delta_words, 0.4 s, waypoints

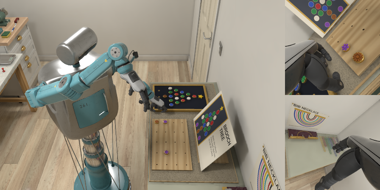R -36 766 852, 0 100 0, 61 0 -79, 96, tips 15 -12 123, 21 106 124, 4 106 125. L 75 1331 1352, 0 100 0, -98 0 18, 23, tips 17 -20 107, 16 -73 108, 6 -44 74. Base. Camera 1386, -2 65 76, 100 3 0

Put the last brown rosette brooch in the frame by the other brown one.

R right 0 L left 12 down 12 near 55 cw 18 open 1t499500500i500500501m500500500
